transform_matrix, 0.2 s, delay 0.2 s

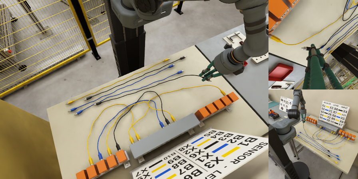R 504 183 982, -24 -13 -96, 3 -99 13, 19. Base. Camera 729 -322 1683, -42 17 -89, 44 90 -4
matrix: 0.970 0.029 -0.240 0.504 -0.004 -0.991 -0.133 0.183 -0.241 0.130 -0.962 0.982; gripper: 0.019
base: 0.000 0.000 0.000

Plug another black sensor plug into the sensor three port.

matrix: 0.927 -0.262 -0.270 0.545 -0.288 -0.956 -0.061 0.164 -0.242 0.134 -0.961 0.962; gripper: 0.010
